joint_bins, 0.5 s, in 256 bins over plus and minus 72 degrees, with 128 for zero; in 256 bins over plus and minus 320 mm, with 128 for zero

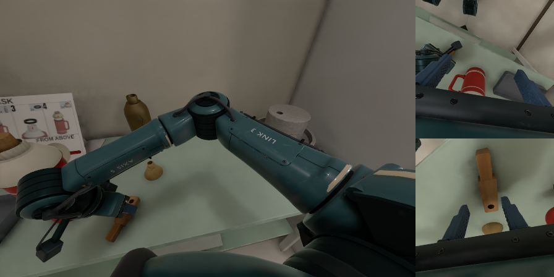R joints 94 -11 -101 89 -100 91 -49, 381 110 859, 28 -17 -95, 51 86 0, 55. L joints 139 68 -90 124 -47 115 -114, 260 272 1126, 0 1 -100, 0 100 1, 110. Torso joints 318. Base. Head -24 38. Camera 108 -35 1259, 72 -32 -62, -41 -91 0

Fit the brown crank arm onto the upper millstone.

126 124 127 121 129 128 130 129 128 128 128 128 128 128 128 255 128 128 128 128 128 128
